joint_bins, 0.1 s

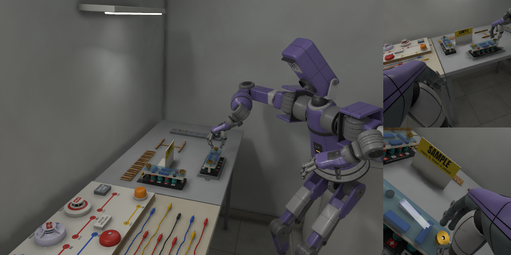R joints 121 84 -105 139 42 -83 95, 413 -330 919, 2 -1 -100, 83 -56 2, 32, tips 12 24 124, 26 69 125, 6 72 126, -11 42 58. L joints 106 96 -66 115 130 -72 -14, 361 297 1062, -27 -32 -91, -76 65 0, 96, tips 15 12 123, 21 -106 124, 4 -106 125, -13 -107 122. Torso joints 402. Base. Camera 1233 985 1582, -42 -84 -35, -90 43 5

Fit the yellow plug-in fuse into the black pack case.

130 129 131 129 133 125 125 91 128 128 128 128 126 129 128 127 129 128 127 130 128 128 128 128 128 128 128 255 128 128 128 128 128 128 128 128 128 128 128 128 128 128 128 128
